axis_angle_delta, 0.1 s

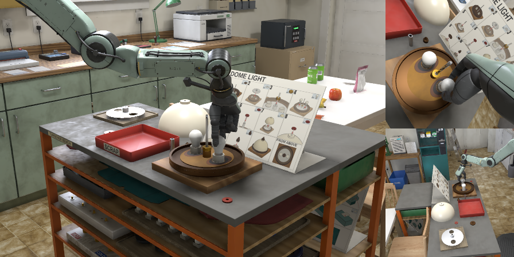R 676 -202 116, -17 -20 -96, 65 71 -26, 22, tips 19 28 149, 20 84 150, 8 54 76, -13 51 68. Base. Camera 147 -1456 606, 32 90 -31, 94 -34 -1

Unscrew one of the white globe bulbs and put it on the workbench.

position: -0.1 0.0 0.0; rotation: 0.01 0.03 1.00 16.0; gripper: 0.6; thumb: 0.1 1.2 -0.2; index: 0.2 -1.3 -0.2; middle: 0.0 0.0 0.0; ring: 0.0 0.0 -0.1
base: 0.0 0.0 0.0
